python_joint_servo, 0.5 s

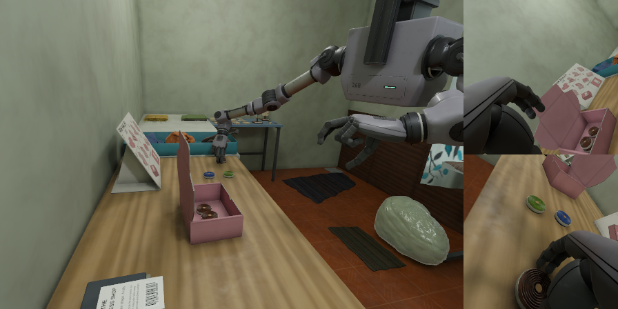R joints 18 52 31 90 -78 -107, 328 -652 796, 0 -1 -100, 64 77 -1, 71, tips 15 4 125, 24 90 126, 5 90 126, -11 40 66, -27 38 59. L joints -1 36 137 73 -58 -22, 443 173 1099, 32 -48 -82, -48 67 -57, 72, tips 15 -3 124, 24 -90 125, 5 -90 125, -11 -40 66, -27 -38 59. Torso joints 678. Base. Camera 935 536 1256, -47 -83 -31, -88 48 6
right.servo_j([0.321, 0.908, 0.546, 1.570, -1.356, -1.864])
right.gripper.move(0.071)
right.move_thumb(0.015, 0.004, 0.125)
right.move_index(0.024, 0.090, 0.126)
right.move_middle(0.005, 0.090, 0.126)
right.move_ring(-0.011, 0.040, 0.066)
right.move_little(-0.027, 0.038, 0.059)
left.servo_j([-0.024, 0.629, 2.393, 1.267, -1.004, -0.381])
left.gripper.move(0.072)
left.move_thumb(0.015, -0.003, 0.124)
left.move_index(0.024, -0.090, 0.125)
left.move_middle(0.005, -0.090, 0.125)
left.move_ring(-0.011, -0.040, 0.066)
left.move_little(-0.027, -0.038, 0.059)
torso.move(0.678)
base.move(0.000, 0.000, 0.000)

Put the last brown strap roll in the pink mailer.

right.gripper.move(0.056)
right.move_thumb(0.015, 0.010, 0.125)
right.move_index(0.024, 0.083, 0.126)
right.move_middle(0.005, 0.080, 0.126)
right.move_ring(-0.012, 0.040, 0.065)
left.move_index(0.025, -0.091, 0.125)
left.move_ring(-0.011, -0.040, 0.067)
